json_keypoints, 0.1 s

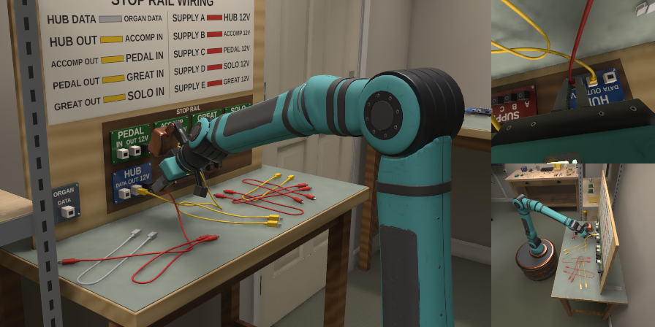R 782 -260 939, 76 -9 -65, 12 99 0, 11. Base. Camera -80 788 1374, 49 -83 -27, -86 -51 1
{"arm": {"points": [691.5, -249.1, 1017.0, 780.4, -275.1, 939.2, 784.2, -244.8, 939.4]}, "base": [0.0, 0.0, 0.000]}

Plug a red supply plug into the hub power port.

{"arm": {"points": [699.4, -249.8, 1017.3, 789.1, -270.6, 939.7, 791.5, -250.8, 939.7]}}
